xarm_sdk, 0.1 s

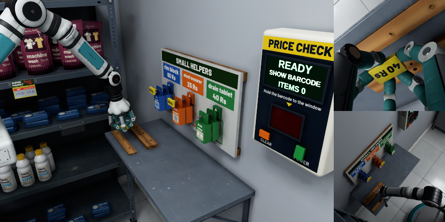R 636 91 92, 16 0 -99, 98 -12 16, 25, tips 0 -22 145, 27 -9 146, 11 16 144, -11 16 144, -29 -9 146. Base. Camera 120 -956 663, 54 74 -40, 80 -60 -3
arm.set_servo_cartesian([636.1, 91.0, 92.0, 170.8, -1.1, 83.2])
arm.set_gripper_position(136)
arm.move_thumb(0.0, -22.4, 144.9)
arm.move_index(27.4, -8.7, 145.6)
arm.move_middle(10.9, 16.5, 144.1)
arm.move_ring(-11.1, 16.4, 144.1)
arm.move_little(-29.1, -8.8, 145.6)
base.move(0.0, 0.0, 0.0)

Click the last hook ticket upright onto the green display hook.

arm.set_servo_cartesian([640.1, 54.3, 122.1, 162.1, -1.9, 83.4])
arm.set_gripper_position(56)
arm.move_thumb(0.0, -10.9, 138.9)
arm.move_index(8.9, -4.1, 137.1)
arm.move_middle(4.9, 3.6, 136.1)
arm.move_ring(-6.1, 4.4, 137.1)
arm.move_little(-9.6, -3.9, 136.6)
base.move(-0.1, 0.0, 0.0)
